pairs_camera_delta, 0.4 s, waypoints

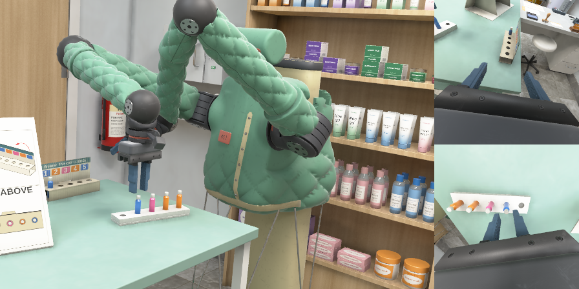R -203 109 1342, -8 98 19, -61 10 -79, 28. L -299 28 1666, -58 54 -61, -79 -17 59, 80. Camera 467, 8 -98 -19

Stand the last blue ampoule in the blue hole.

R: position x=-1 y=+37 z=+6 rotation rx=-0.2 ry=+0.0 rz=-0.1 | L: position x=+0 y=+0 z=+0 rotation rx=-0.1 ry=-0.1 rz=+0.0
